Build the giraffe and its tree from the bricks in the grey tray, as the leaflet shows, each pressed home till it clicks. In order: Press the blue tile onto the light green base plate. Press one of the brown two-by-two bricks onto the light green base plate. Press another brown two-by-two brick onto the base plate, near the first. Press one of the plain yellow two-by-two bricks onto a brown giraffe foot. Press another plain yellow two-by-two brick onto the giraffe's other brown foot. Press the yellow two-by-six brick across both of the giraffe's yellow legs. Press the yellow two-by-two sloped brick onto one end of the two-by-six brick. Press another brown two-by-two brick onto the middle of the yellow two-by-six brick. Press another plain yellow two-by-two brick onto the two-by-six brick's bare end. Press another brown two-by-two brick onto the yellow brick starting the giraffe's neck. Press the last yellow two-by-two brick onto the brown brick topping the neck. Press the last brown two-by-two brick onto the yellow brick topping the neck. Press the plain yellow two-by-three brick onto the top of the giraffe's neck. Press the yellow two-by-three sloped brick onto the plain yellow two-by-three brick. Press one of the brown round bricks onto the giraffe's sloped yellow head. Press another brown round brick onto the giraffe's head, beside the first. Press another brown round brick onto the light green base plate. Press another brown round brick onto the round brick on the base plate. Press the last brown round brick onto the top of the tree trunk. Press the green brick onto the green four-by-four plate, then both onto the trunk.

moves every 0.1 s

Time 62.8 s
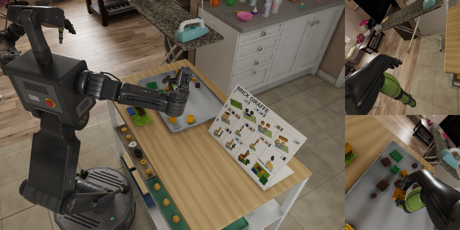C544 R502748560500600500455500589025t515526624i524566626m506567625r490541558l478540553e504688466 L353687609499600500463499407096t515512623i521394624m504394625r487393622l472396602e280678576

R466497496499466501500m500487495r500501498l500501498
R468497493499466500500
R469498491500466500500
R469498489500466501500t503528490r500502499e498505517
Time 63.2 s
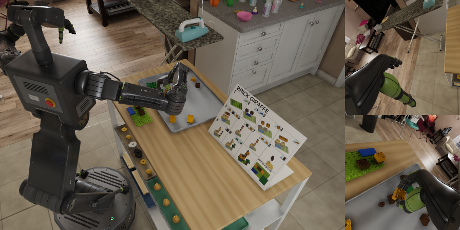C544 R487747557500600500416500555025t515526624i525566626m507567625r490542556l478541551e503692473 L353687609499600500463499407096t515512623i521394624m504394625r487393622l472396602e280678576

R469498486499466501500
R470499483499466501500
R471500480499466500500
R470501476499466500500
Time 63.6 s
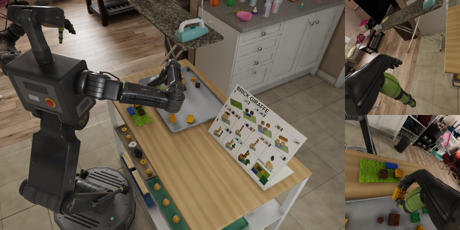C544 R476747551499600500401499512026t515526624i525566626m507567625r490543556l478541551e502694479 L353687609499600500463499407096t515512623i521394624m504394625r487393622l472396602e280678576

R469502474499467500500
R467505472499469501500
R468509473499472501500
R478514480499482500500
